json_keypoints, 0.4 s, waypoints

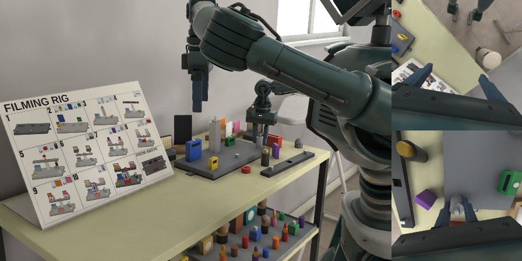R 255 -575 51, 1 0 -100, 96 -28 1, 28. L 416 -12 323, 0 0 -100, 0 100 0, 110. Base. Camera 296 927 534, 13 -95 -29, -99 -14 1
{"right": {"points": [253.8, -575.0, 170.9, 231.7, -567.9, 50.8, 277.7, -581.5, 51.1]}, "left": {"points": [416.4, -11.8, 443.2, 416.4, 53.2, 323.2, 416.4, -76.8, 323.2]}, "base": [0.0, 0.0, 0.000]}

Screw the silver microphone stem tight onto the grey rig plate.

{"right": {"points": [253.7, -575.4, 170.9, 246.2, -555.6, 50.9, 263.1, -593.9, 50.8]}, "left": {"points": [416.4, -11.9, 443.5, 416.4, 53.1, 323.5, 416.4, -76.9, 323.4]}, "base": [-0.1, 0.1, 0.000]}
